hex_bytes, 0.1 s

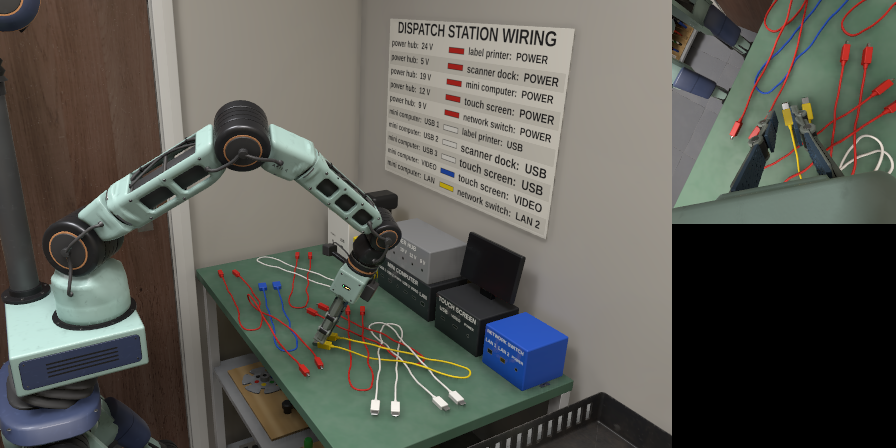R -18 682 1160, -40 91 15, 37 0 93, 25. Base. Camera 730, 0 35 94, 100 -1 0

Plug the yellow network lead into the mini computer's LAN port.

7BE82686B7F5802818D1F800800800
